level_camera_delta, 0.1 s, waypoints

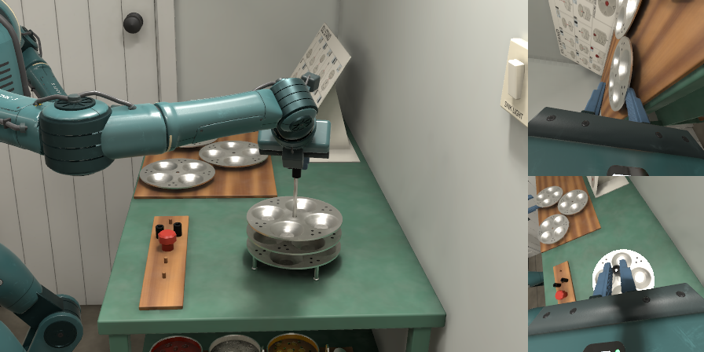R 63 435 1072, 9 70 70, 99 0 -13, 14. L -265 582 1613, 83 25 49, -22 97 -11, 37. Base. Camera 628, 1 40 92, 100 -2 0

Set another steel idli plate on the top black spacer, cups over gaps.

R500501501499501499486 L500499499500500500463 B500500500
